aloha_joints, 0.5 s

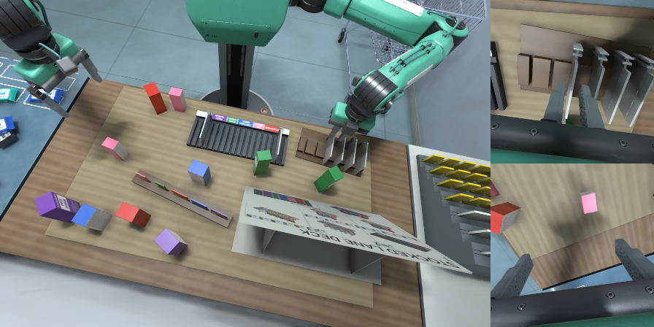R joints 113 65 -93 108 -75 103 -23, 515 -364 253, -1 0 -100, 92 -38 -1, 110. L joints 84 67 -79 118 90 -96 34, 497 343 112, 0 1 -100, 28 96 1, 19. Torso joints 590. Base. Camera 876 19 728, -39 5 -92, -3 100 7
[1.460, 1.175, -1.379, 2.055, 1.564, -1.672, 0.591, 0.17, 1.970, 1.132, -1.628, 1.889, -1.308, 1.806, -0.396, 1.00, 0.590, 0.000, 0.000, 0.000]

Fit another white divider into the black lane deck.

[1.388, 1.184, -1.404, 2.061, 1.499, -1.594, 0.594, 0.17, 1.970, 1.132, -1.628, 1.889, -1.308, 1.806, -0.396, 1.00, 0.590, 0.000, 0.000, 0.000]
